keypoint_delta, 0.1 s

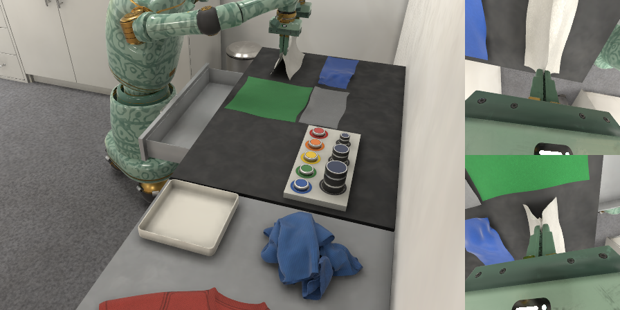R 187 678 1512, -1 100 -1, -94 0 33, 2. L 246 672 1679, 0 100 1, -94 0 33, 2. Base. Camera 1553, 0 61 79, 100 0 0

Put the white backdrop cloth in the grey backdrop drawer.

R494482502505501499496501502 L496479501503500499495500502 B500500500
